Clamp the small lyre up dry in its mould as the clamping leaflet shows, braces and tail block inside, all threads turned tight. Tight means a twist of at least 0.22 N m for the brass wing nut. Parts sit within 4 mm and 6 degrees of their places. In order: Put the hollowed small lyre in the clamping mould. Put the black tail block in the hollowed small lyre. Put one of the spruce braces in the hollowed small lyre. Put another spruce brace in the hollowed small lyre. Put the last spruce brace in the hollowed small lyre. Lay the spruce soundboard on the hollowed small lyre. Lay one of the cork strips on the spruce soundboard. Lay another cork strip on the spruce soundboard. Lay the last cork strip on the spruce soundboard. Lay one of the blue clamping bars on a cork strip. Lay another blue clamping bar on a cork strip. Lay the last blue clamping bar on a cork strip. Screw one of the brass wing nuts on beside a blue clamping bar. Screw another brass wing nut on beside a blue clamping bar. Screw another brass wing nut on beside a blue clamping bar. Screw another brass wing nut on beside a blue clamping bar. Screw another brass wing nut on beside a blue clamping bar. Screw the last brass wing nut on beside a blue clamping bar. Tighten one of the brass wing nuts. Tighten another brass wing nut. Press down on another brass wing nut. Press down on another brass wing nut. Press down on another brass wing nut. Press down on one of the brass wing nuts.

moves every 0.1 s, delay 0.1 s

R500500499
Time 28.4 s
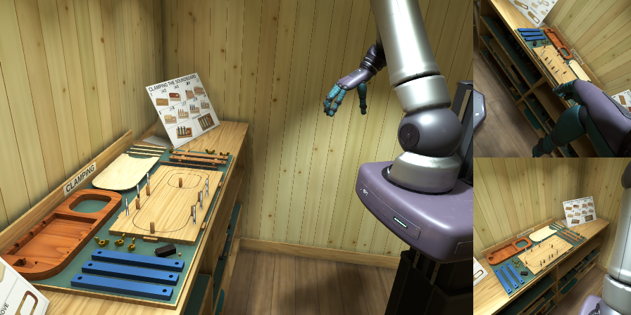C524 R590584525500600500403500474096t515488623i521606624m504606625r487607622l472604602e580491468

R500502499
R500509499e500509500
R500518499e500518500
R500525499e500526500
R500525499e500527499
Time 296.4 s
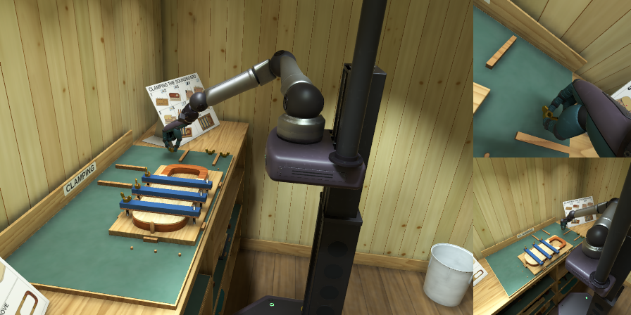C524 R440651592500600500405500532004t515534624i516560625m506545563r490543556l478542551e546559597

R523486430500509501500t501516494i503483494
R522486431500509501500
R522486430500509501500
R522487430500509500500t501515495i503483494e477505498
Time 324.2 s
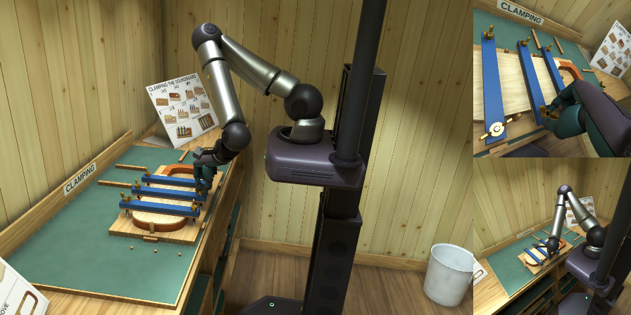C524 R479641494495600499437497577004t515534624i515561625m507544567r490542560l478540554e478536539

R502501499t500499500i500501500r500500499
R503500498t500497500i499503500r500500499
R505499498t500494500i500505500e498504497
R514495498501500497500t500484500i500516500m500500502r500500502l500500502e499501499
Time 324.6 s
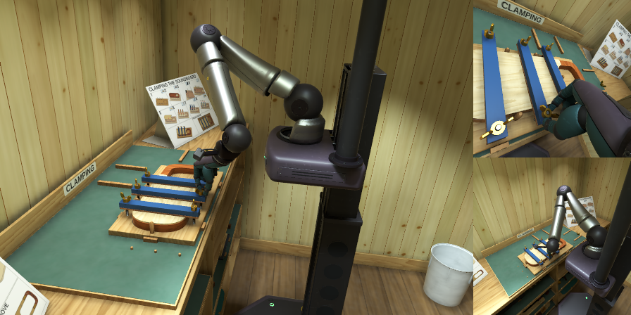C524 R479641493495600499437497577008t515531624i515565625m507544567r490542560l479540554e477537538

R524491498501500495500i500518499m500499504r500499504l500500503e500499498
R528491492i500510500r500499505
R525494484t500496500i500501500m500500504r500499503
R514497475r500500502l500500502
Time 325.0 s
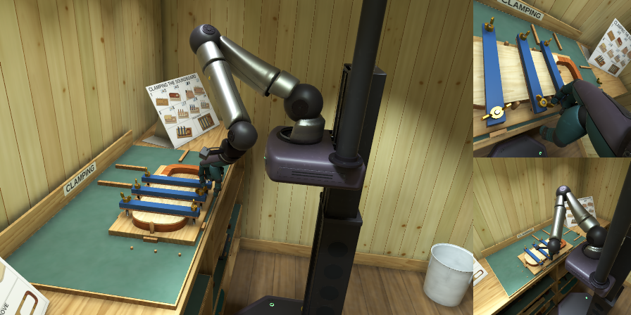C524 R487639491499600500437499577030t515517624i515581625m507543572r490541564l478540557e476537535

R502499471i500496500m500500502
R488499474i500495500r500500501e493507483
R478500481i501494500
R472500495i501494500m500500501l501499501
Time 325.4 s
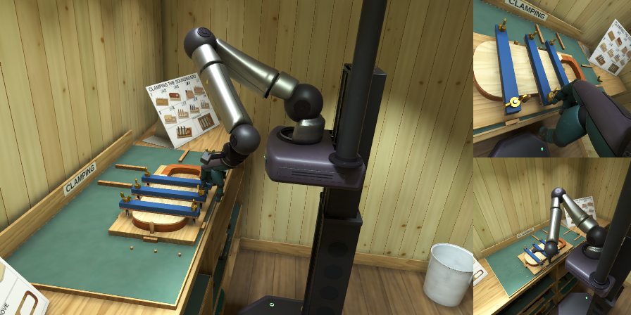C524 R485639483499600500437500577029t515516624i514578625m507543574r490541566l478540559e474539529

R472500508500500500500i502496500
R480500522
R491500529i501502500e512493532
R505500530i500504500
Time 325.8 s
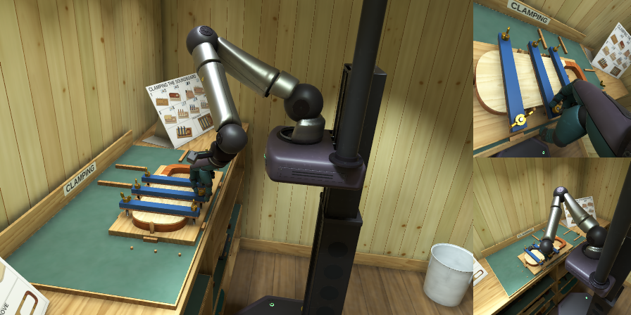C524 R478639487500600500437500578026t515516624i516571625m507543574r490540566l479539560e476537535

R518500526i499506500
R527499515i499507500
R531500502
R528500488i499503500e488510476
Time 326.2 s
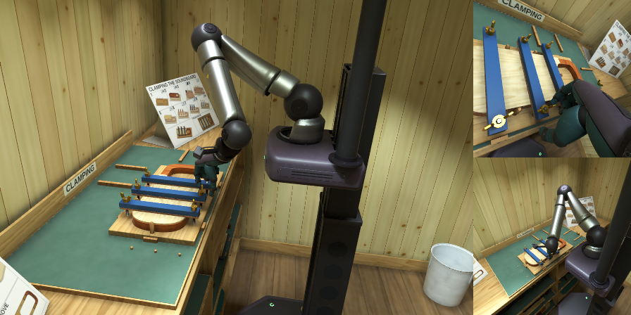C524 R484639493499600500437499577030t515517624i516579625m507543575r490540566l479539560e478536538

R520500477i499500500e485513469
R506500471i499498501e486512473
R493500472i499496501
R481500479i500493500
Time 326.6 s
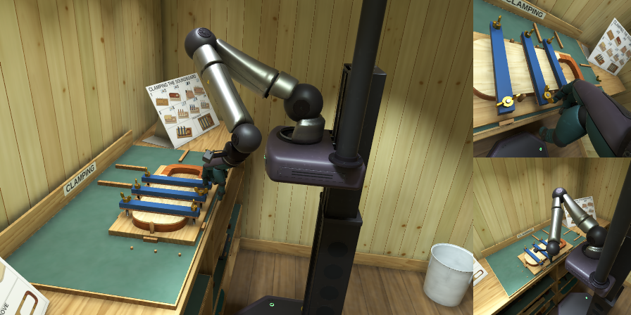C524 R487639485499600500437499578032t515516624i513583626m507543575r490540566l479539560e473540530

R473500490i501493500
R471500504i502494500
R475500518i502497500
R487500527e512492532
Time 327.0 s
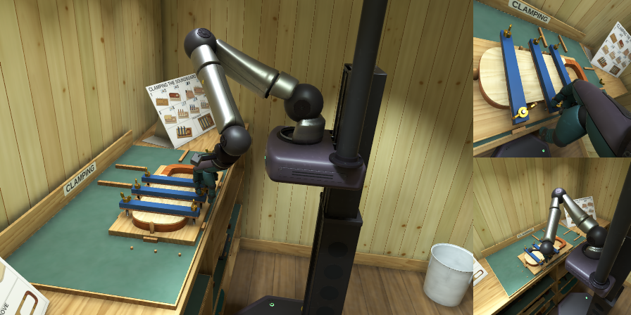C524 R479639484500600500437500578026t515516624i515573625m507543574r490540566l479539560e475538532

R500499531i501503500e512493531
R514500527i500505500
R525500519i500506500
R530500506i499506500
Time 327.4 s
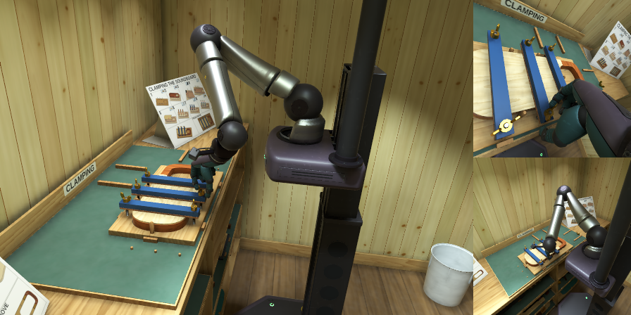C524 R481640492499600500437500577028t515517624i516575625m507543575r490540566l479539560e478537539

R530500493
R522500480i499501500e486511471
R511500472i499499500e486512470
R496500472i499497500e490510477
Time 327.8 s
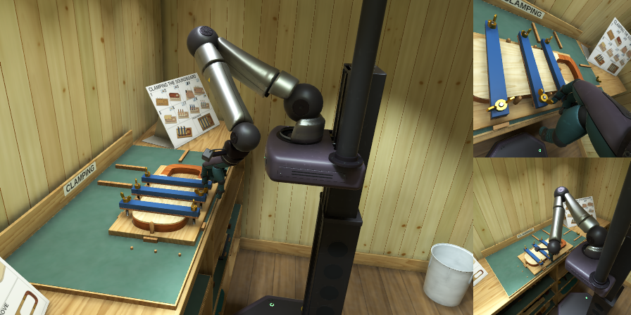C524 R488640488499600500437499577031t515517624i515583625m507543575r490540566l479539560e474539532

R484500476i500495500e495505487
R475499487i501493500e500500502
R471499499i502493500
R475499512i502494500
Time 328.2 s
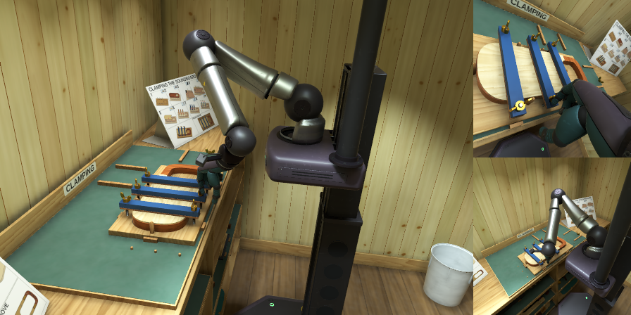C524 R482640483500600500437500578028t515516624i514575625m507543574r490540566l479539560e473540530

R484500524
R498500527
R509500526i500504501e509495522
R512500518i500506501
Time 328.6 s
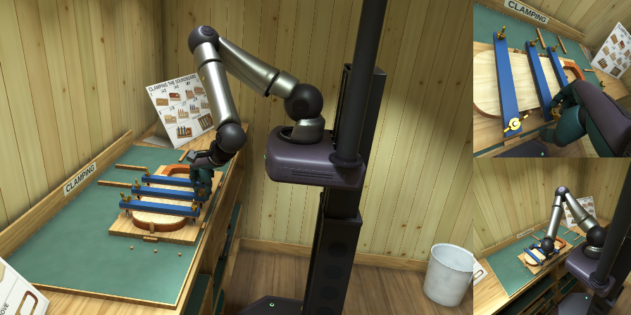C524 R479640489499600500437500577026t515516624i516572625m507543575r490540566l479539560e477537537

Ri500506501
Ri499505500
Ri499503500
hold
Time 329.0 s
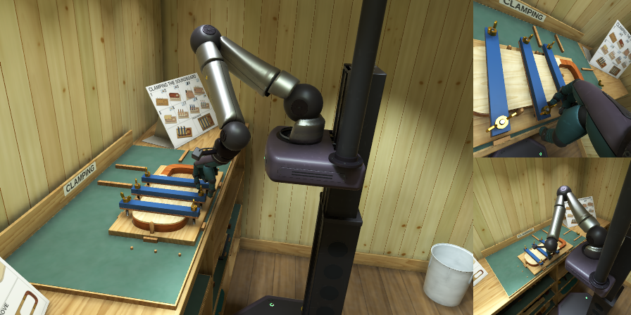C524 R481640492499600500437500577029t515517624i516579626m507543575r490540566l479539560e478537539

Ri499501499
hold
R503500501i498499499
R505500501
R508499501
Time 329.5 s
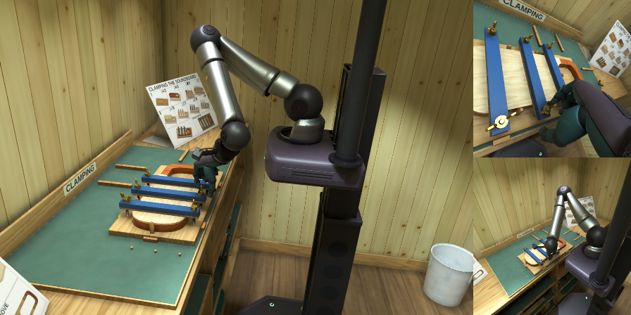C524 R481640492500600500437500577030t515517624i515579625m507543575r490540566l479539560e477537539

R509499501i500498500
R510499501
R509499500i500497501
R509500500
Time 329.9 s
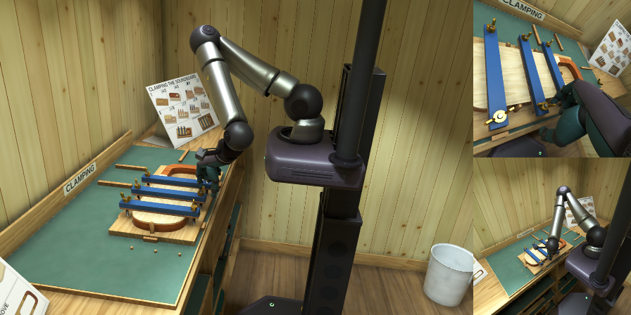C524 R483640492499600500437499577030t515517624i515579625m507543575r490540566l479539560e477537538

R509500499i500496500
R509500498
R509500496
R508499495i500496500
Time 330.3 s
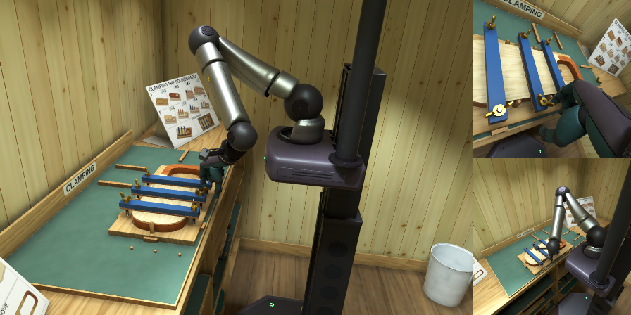C524 R486640491499600500437500577029t515517624i515578626m507543575r490540566l479539560e476538536

R507499494
R506499494
R505500493
R504500492i501495499
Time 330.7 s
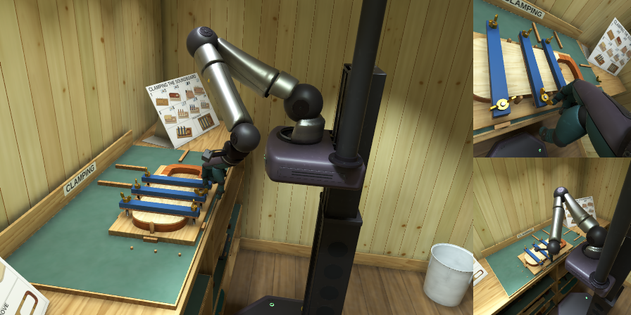C524 R487640489499600500437499577029t515517624i514579626m507543575r490540566l479539560e475539533

R503500492e495506494
R502500491i501494499
R500499492
R499499491
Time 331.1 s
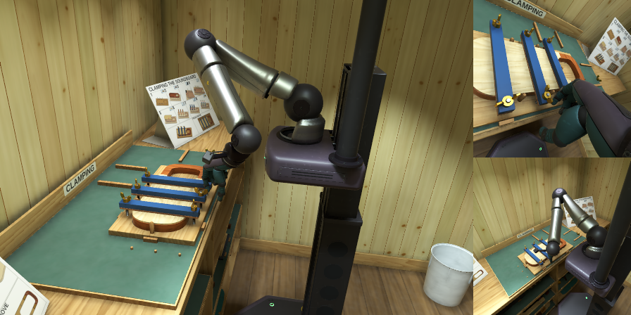C524 R488640487500600500437499578029t515517624i514579625m507543575r490540566l479539560e474540531

R498499491
R497499491i502493500
R496499492i502492500
R495499492
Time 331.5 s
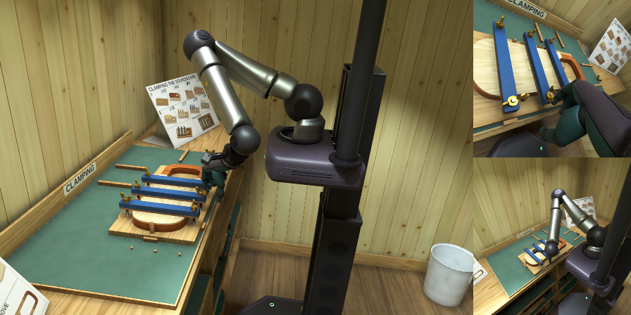C524 R487640485500600501437499578030t515517624i513579625m507543575r490540566l479539560e473540529

R493499492i503491499
R492499492
R491499493i504491499
R491500495
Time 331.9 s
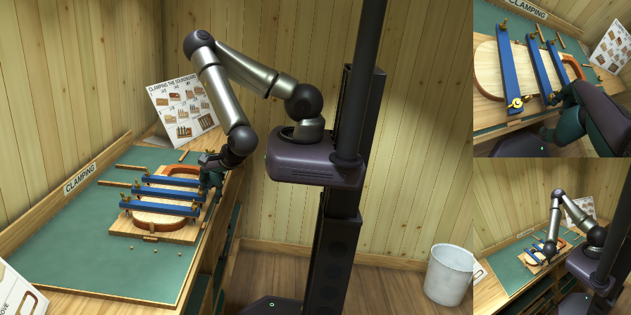C524 R485640483500600501437500578027t515517624i514574625m507543574r490540566l479539560e473540529

R491500496i503496500
R490500497i503498501
R489500498i503500501
R488500499i503502501
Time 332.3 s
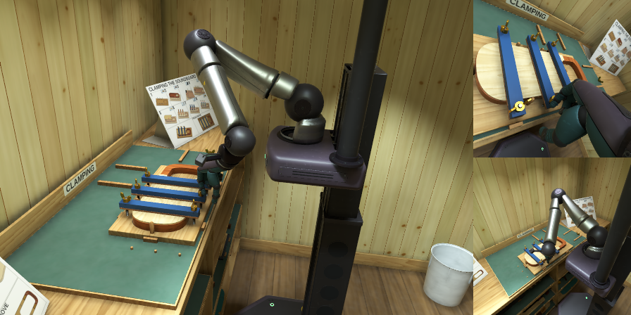C524 R484640483500600501438499578025t515517624i515571625m507543574r490540566l479539560e473540529

R488500500i503504501
R488500501i503506501
R488500502i503508501e502500511
R487500504i503511501
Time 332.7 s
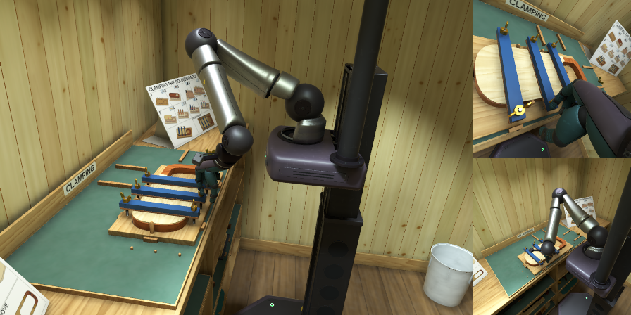C524 R482640484500600501438500578023t515517624i515567624m507543574r490540566l479539560e474539531

R499500500500500500500i503514502
Ri503517502
Ri503520502
Ri503519501
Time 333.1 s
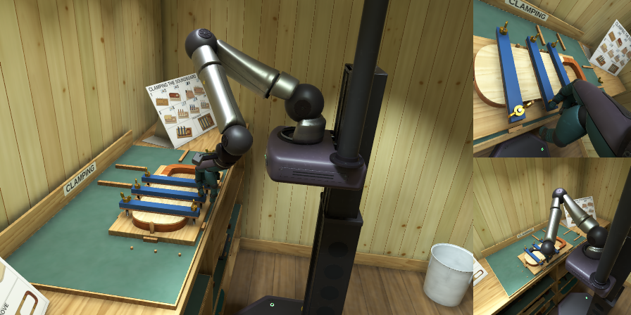C524 R483640484500600501438500579025t515517624i517570625m507543575r490540566l479539560e474540531

Ri502519501
Ri502520501
Ri501520500
R497500501i501521500
R499500500i500521499
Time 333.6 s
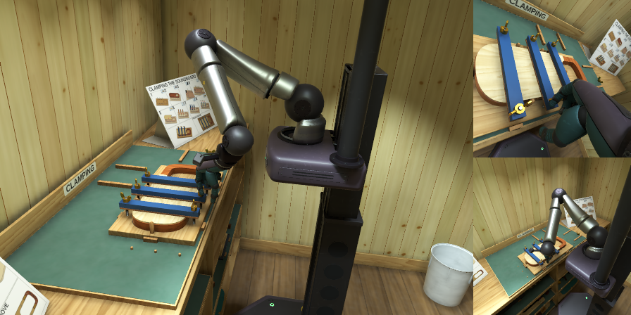C524 R483640483501600501438500578026t515517624i517573625m507543575r490540566l479539560e474540530

R502498501i500522499
R504495504t500504500i499510501
R503488512500501500500t500506500i499500500
R501482522500503500500i499494500
